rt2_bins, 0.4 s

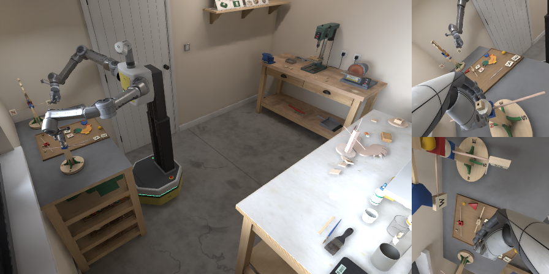R 625 -402 1119, 37 92 -10, 1 -11 -99, 0, tips 18 45 133, 26 56 135, 7 53 135, -11 45 65. L 695 195 1073, 1 0 -100, 16 99 0, 29, tips 15 -27 134, 26 -72 135, 8 -72 135, -11 -47 60. Base. Camera 750 1804 2081, -50 -63 -59, -78 62 0

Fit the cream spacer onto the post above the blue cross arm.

0 128 128 128 128 128 128 255 128 128 128 128 128 128 128 128 128 128 128 128 128 127 127 127 129 129 221 128 128 128 128 128 128 128 128 128 128 128 128 128 128 128
